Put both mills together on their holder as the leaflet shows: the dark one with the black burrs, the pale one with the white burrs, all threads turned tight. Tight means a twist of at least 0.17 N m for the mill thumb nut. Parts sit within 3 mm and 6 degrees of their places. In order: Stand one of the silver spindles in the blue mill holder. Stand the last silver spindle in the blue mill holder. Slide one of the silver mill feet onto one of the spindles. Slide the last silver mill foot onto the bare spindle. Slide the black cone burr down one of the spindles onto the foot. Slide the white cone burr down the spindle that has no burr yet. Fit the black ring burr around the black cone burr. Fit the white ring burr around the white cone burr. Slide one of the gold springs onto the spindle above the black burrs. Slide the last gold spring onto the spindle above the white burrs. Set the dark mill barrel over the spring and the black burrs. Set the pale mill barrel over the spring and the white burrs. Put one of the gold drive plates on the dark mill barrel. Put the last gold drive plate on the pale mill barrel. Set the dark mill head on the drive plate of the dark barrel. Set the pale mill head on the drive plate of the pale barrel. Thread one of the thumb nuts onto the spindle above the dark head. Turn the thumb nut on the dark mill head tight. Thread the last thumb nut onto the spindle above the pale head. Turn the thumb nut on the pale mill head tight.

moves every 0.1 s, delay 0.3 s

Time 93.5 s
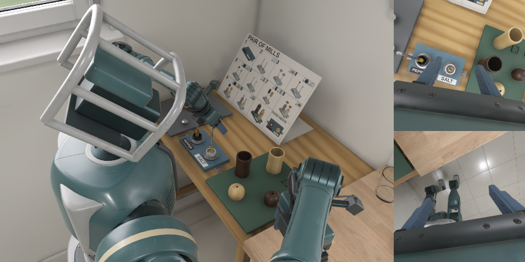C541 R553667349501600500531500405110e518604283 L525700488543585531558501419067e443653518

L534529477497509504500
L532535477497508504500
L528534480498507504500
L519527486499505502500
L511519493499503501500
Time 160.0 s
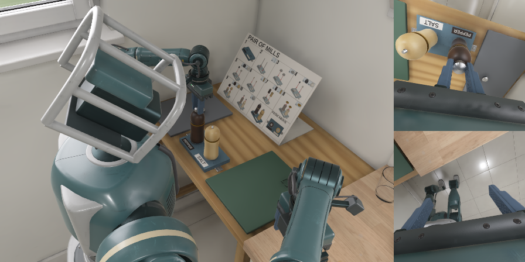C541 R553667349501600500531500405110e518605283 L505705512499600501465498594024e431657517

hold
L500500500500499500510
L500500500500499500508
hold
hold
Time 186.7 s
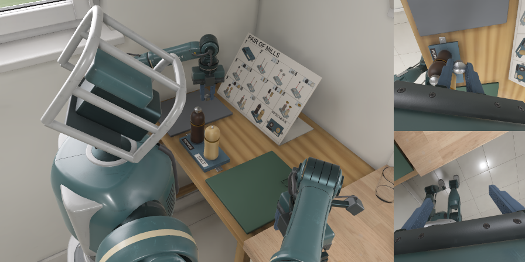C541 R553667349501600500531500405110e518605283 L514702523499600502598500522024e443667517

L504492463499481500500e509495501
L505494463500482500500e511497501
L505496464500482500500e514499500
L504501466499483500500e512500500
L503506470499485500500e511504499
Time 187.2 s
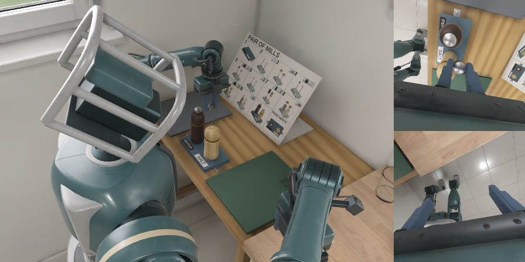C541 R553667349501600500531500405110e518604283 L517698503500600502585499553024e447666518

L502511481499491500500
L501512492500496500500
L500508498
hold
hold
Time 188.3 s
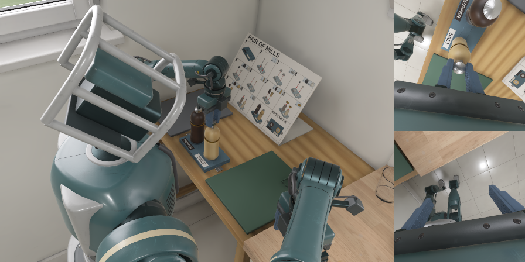C541 R554667349501600500531500405110e518604283 L518703491500600501572499570024e452668517

L500503500
hold
hold
L500502500500524500500
L500502500500548500500
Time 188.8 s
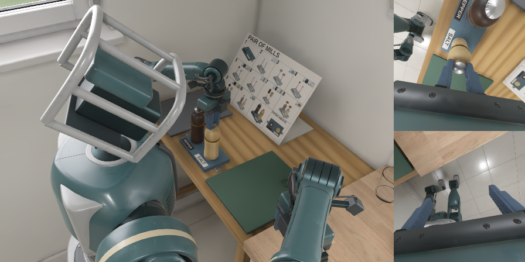C541 R553667349501600500531500405110e518604283 L518705491500600501572499570024e451669517

L500502500500558500500
L500502500500559500500
L500502500500560500500
L499502500500560500500
L499502500500560500500
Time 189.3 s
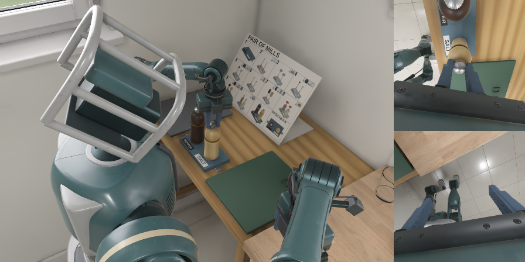C541 R553667349501600500531500405110e518604283 L518705491500600502600500501024e451669517

L500502500500560500500
L500502500500560501500
L500502500500560501500
L499502500500560500500
L499502500499560500500
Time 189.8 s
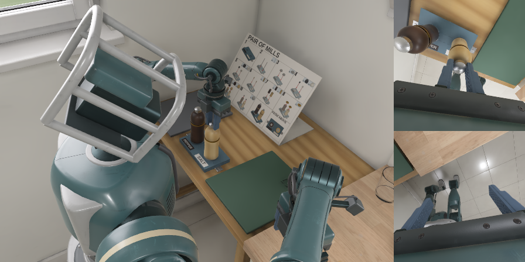C541 R553667349501600500531500405110e518604283 L518705491500600502547501412024e451668517

L499502500500560501500
L500502500500559501500
L500502500500559501500
L499502501500560500500
L499502501500560500500e497496501
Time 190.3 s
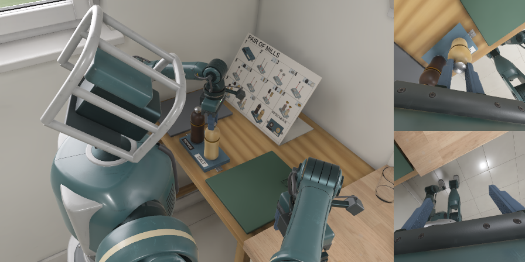C541 R553667349501600500531500405110e518604283 L518705491500600501444501417024e451668517

L500502500500560501500
L500502500500560501500
L500502500500560500500
L500502500500560500500
L500502500500560500500
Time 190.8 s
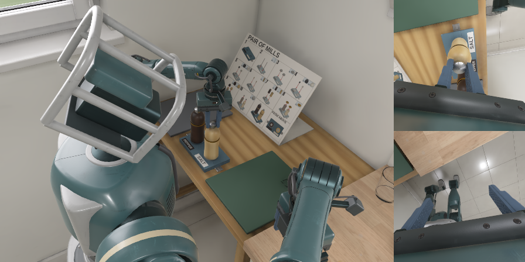C541 R553667349501600500531500405110e518605283 L518705491500600501401500511024e451667517

L500502500500560501500
L500502500500559500500
L500502500500560500500
L500502500500556500500
L500502500500536500500
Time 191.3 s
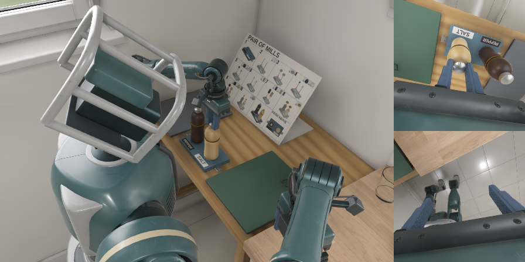C541 R553667349501600500531500405110e518605283 L518705491500600501463499593024e451667517

hold
hold
hold
L500502500500501500510
L500502500500501500508
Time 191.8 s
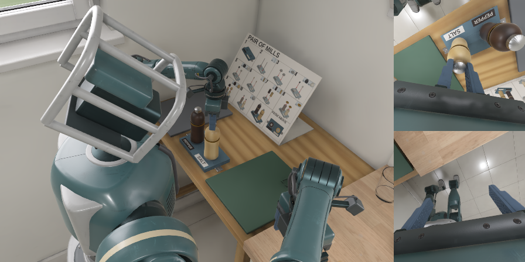C541 R553667349501600500531500405110e518605283 L518705491500600501516499599024e451667517

hold
hold
hold
hold
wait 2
L500500500500487500500
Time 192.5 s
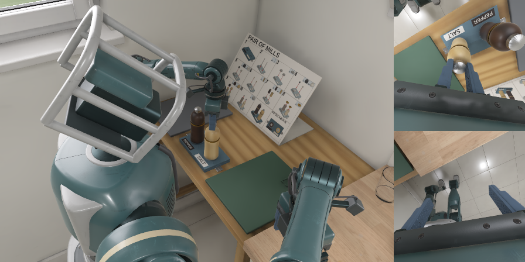C541 R553667349501600500531500405110e518605283 L518706491500600501516499599032e451667517

L500500500500463500500
L500500500500447500500e501496500
L500500500500442500500
L500499500500440500500
L499500500500440500500
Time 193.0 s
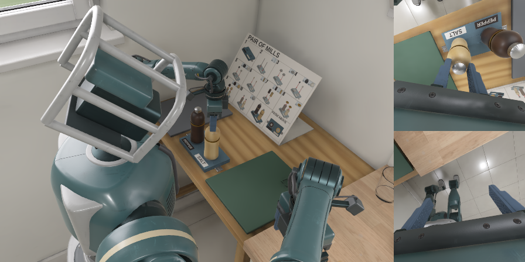C541 R554667349501600500531500405110e518604283 L518706491500600501482499598032e450666517

L500500500500441500500
L500500500500441500500
L500500500500440500500
L500500500500440500500
L500500500500441500500
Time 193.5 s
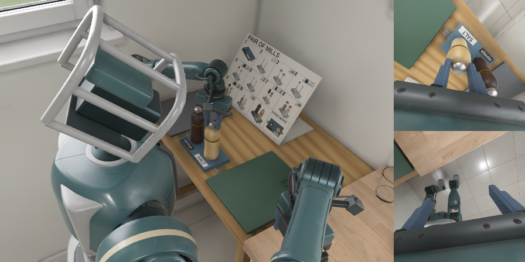C541 R553667349501600500531500405110e518604283 L518706491500600501404500529032e450667517

L500500500500441500500
L500500500500440500500
L500500500500440500500
L500500500500441500500
L500499500500441500500
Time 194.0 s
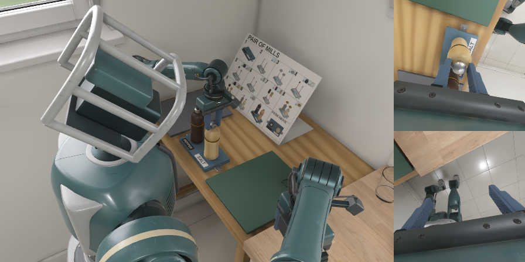C541 R553667349501600500531500405110e518604283 L518705491500600501430500428032e451667517

L500499500500441500500
L500500500500440500500
L500500500500440500500
L499500500500441500500
L499500500500441500500
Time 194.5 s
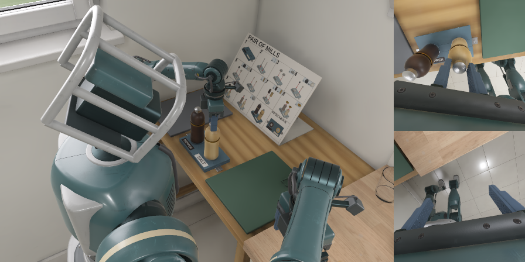C541 R553667349501600500531500405110e518604283 L518705491500600501532501405032e451668517

L500500500500441500500
L500500500500441500500e501498500
L500500500500440500500
L500500500500440500500
L500500500500441500500
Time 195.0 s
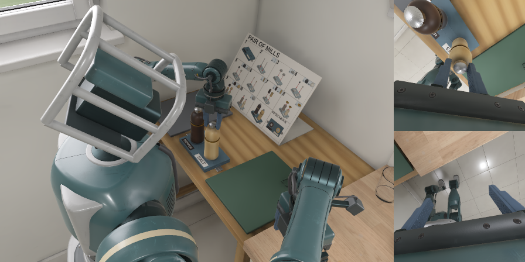C541 R553667349501600500531500405110e518605283 L518705491500600501599500484032e451668517

L500500500500454500500
L500500500500477500500
hold
hold
L500500500500500500489
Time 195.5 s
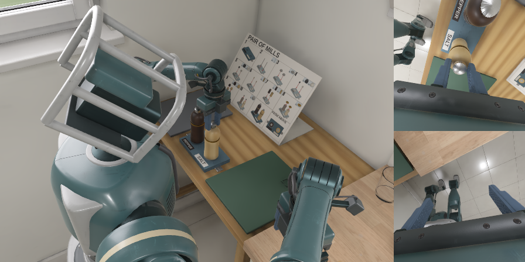C541 R554667349501600500531500405110e518605283 L518705491500600501570499572032e451669517

hold
hold
hold
L500500500500504500500
L500500500500525500500
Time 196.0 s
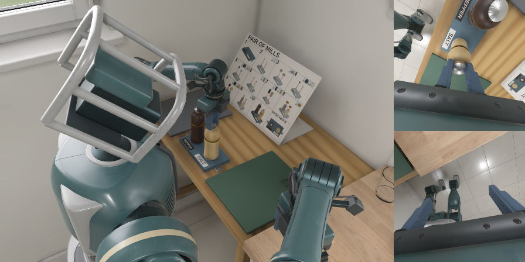C541 R554667349501600500531500405110e518605283 L518705491500600501568499573024e451669517

L500500500500547500500
L500500500500557500500
L500500500500559501500
L500500500500559501500
L500500500500559500500
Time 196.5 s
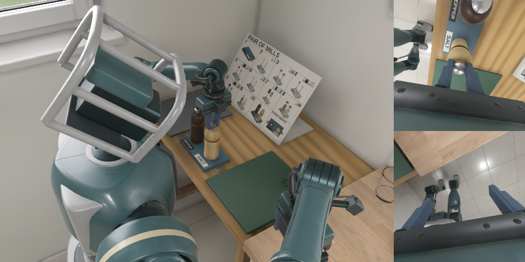C541 R554667349501600500531500405110e518605283 L518705491500600501594500535024e451669517

L500500500500560500500
L500500499500560500500
L500500500500559500500
L499500500500559500500
L499500500500559500500e498494501
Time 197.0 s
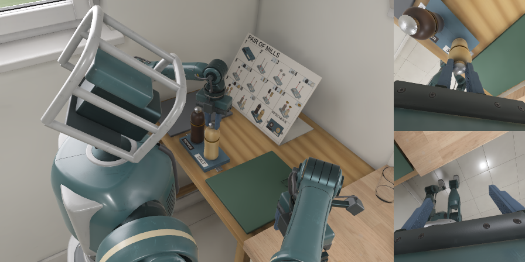C541 R553667349501600500531500405110e518605283 L518705491500600501574501433024e451668517

L500500500500560500500
L500500500500560500500
L500500500500559500500
L500500500500559500500
L500500500500560500500
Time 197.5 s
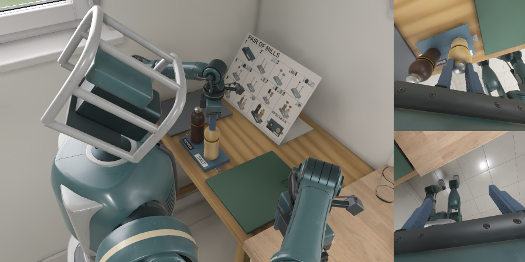C541 R553667349501600500531500405110e518605283 L518705491500600501475501403024e450667517

L500500500500560501500
L500500499500560501500
L500500499500559500500
L500500500500559500500
L500500500500560500500
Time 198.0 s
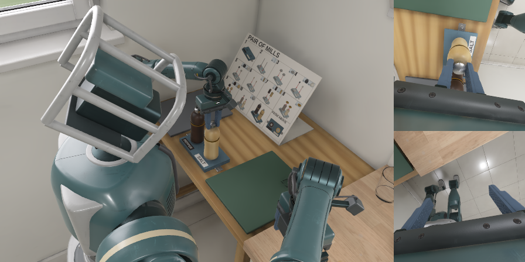C541 R554667349501600500531500405110e518605283 L518705491500600501402500478024e450667517

L500500500500560501500
L500500500500559501500
L500500500500559500500
L500500500500560500500
L500500500500556500500
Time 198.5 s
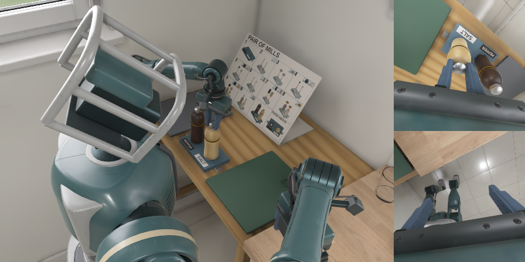C541 R554667349501600500531500405110e518605283 L518705491500600501436499577024e451667517

L500500500500535500500
L500500500500513500500
hold
hold
L500500500500500500510
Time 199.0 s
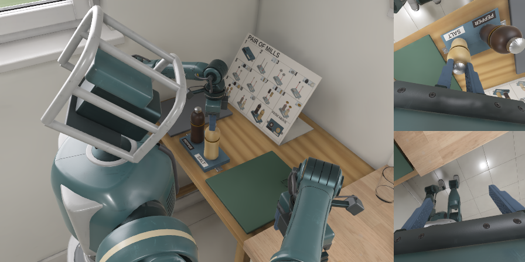C541 R554667349501600500531500405110e518605283 L518706491500600501516499599024e450667517

L500500500500500500508
hold
hold
L500500500500496500500
L500500500500475500500
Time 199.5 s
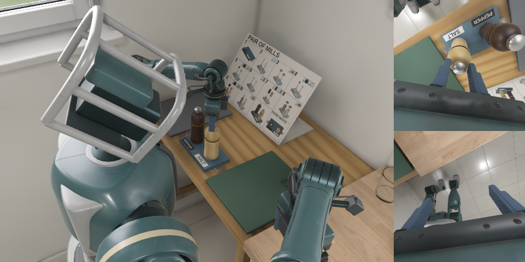C541 R553667349501600500531500405110e518605283 L518705491500600501517499599032e450667517

L500500500500454500500e498497501
L500500500500443500500
L500500500500441500500
L500501500500441500500
L500501501500441500500
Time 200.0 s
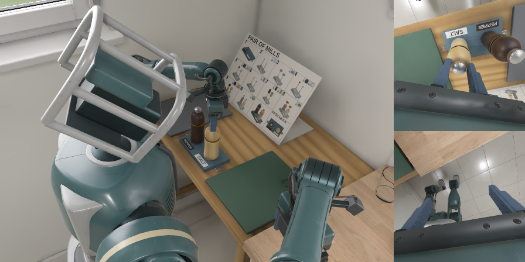C541 R554667349501600500531500405110e518605283 L518706491500600501472499596032e450666517

L500500500500440500500
L500500500500440500500
L500500500500441499500
L500500500500441499500
L500500500500441500500
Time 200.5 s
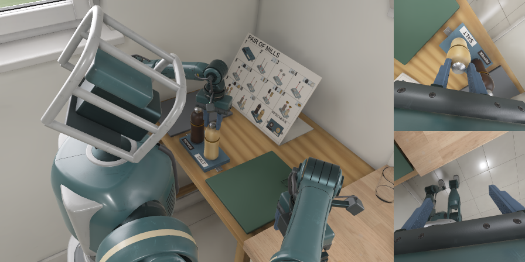C541 R553667349501600500531500405110e518605283 L518706491499600501402499519032e450667517

L500500500500440500500
L500500500500440500500
L500500500500441500500
L500500500500441500500
L500500500500441500500
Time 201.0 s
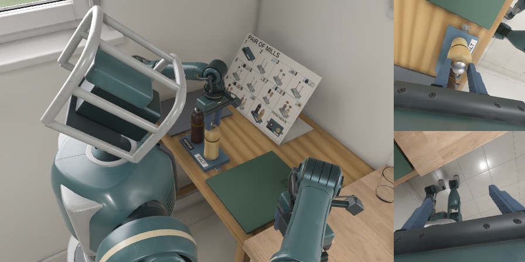C541 R554667349501600500531500405110e518605283 L518706491500600501438501421032e450668517

L500499500500441500500
L500499500500440500500
L500500500500440500500e501497500
L500500500500441500500
L500500500500441500500
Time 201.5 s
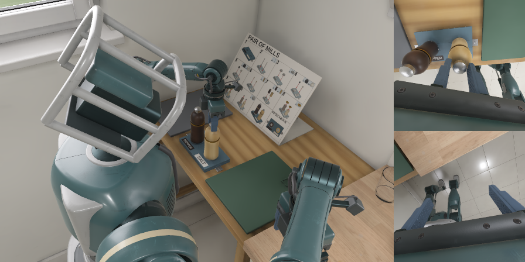C541 R553667349501600500531500405110e518605283 L518705491500600501541501409032e451668517

L500500500500440500500
L500500500500440500500
L500500500500441500500
L500500500500441500500
L500500500500444500500
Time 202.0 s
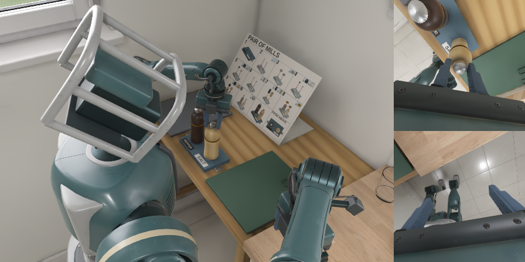C541 R553667349501600500531500405110e518604283 L518705491500600501600500495032e451668517

L500500500500465500500
L500499500500487500500
hold
hold
L500500500500501500488
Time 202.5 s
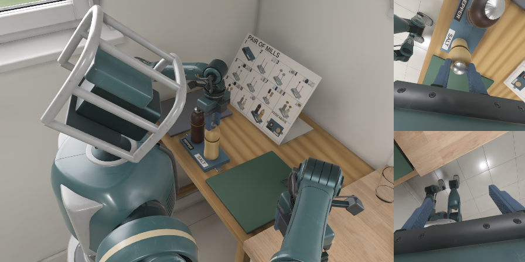C541 R553667349501600500531500405110e518604283 L518705491500600501569499572032e451669517

hold
L500500500500500500500
hold
L500500500500504500500
L500501500500524500500
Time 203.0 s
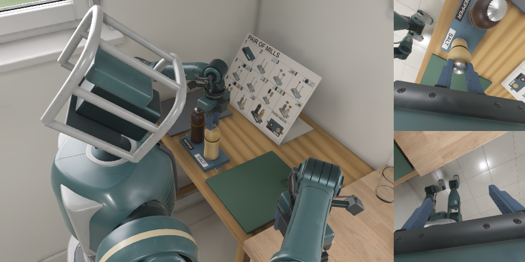C541 R554667349501600500531500405110e518604283 L518705491500600501569499572024e451669517

L500501500500546500500
L500501500500557500500
L500501500500559500500
L500501500500560500500
L500501500500560500500
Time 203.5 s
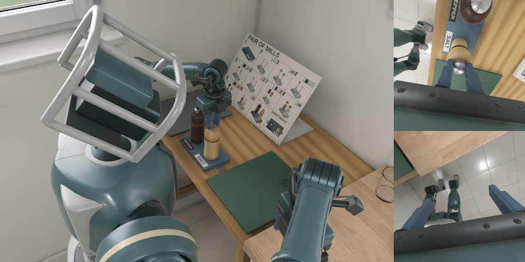C541 R553667349501600500531500405110e518604283 L518705491500600501594500535024e451669517

L500501500500559501500
L500501500500559501500
L499501500500560500500
L499501500500560500500
L499501500500559500500
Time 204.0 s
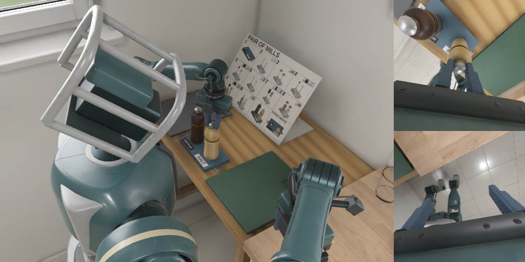C541 R553667349501600500531500405110e518604283 L518705491500600501574501433024e451668517

L500501500500559501500
L500501500500560501500
L500501500500560500500e498496501
L500501500500559500500
L500501500500559500500
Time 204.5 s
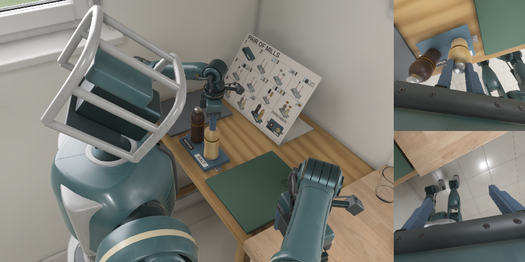C541 R553667349501600500531500405110e518604283 L518705491500600501475501403024e451668517

L500501500500560500500
L500501500500560500500
L500501500500559501500
L500501500500560501500
L500501500500560501500
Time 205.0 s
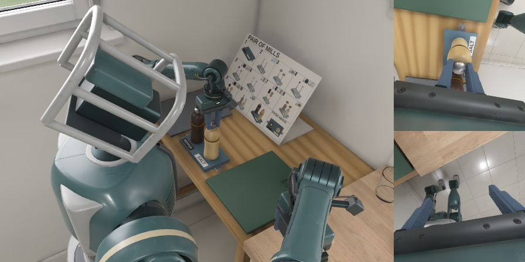C541 R554667349501600500531500405110e518604283 L518705491500600501402500479024e450667517

L500501501500559500500
L500501501500559500500
L500501500500559500500
L500501500500559500500
L500501500500556500500
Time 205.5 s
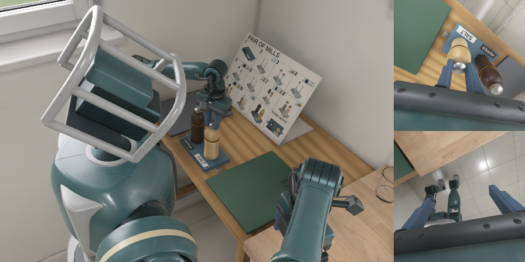C541 R553667349501600500531500405110e518604283 L518705491500600501436499577024e450667517

L500501500500535501500
L500501500500513501500
hold
L500501500500500500500
L500501500500500500510
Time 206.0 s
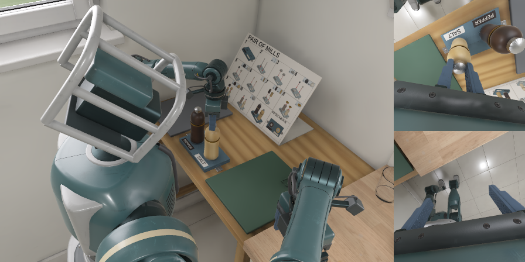C541 R553667349501600500531500405110e518604283 L518705491499600501516499599024e451667517

L500501500500500500508
hold
hold
L500499500500495500500
L500500500500475500500
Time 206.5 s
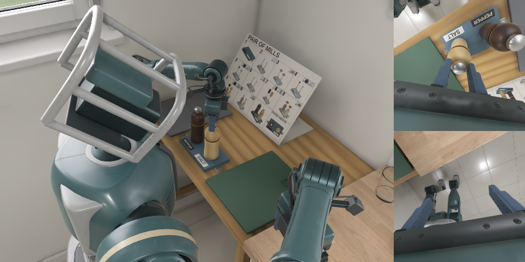C541 R554667349501600500531500405110e518604283 L518706491499600501517499599032e450667517

L501500500500454500500e499497501
L501500500500443500500
L500499501500441500500
L499500500500441500500
L500501500500441500500
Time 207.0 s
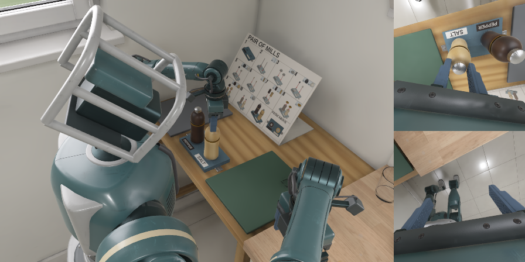C541 R553667349501600500531500405110e518605283 L518706491499600501482499598032e450666517

L500501500500441500500
L500500500500441500500
L500500500501440500500
L500500500500440500500
L500500500500441500500
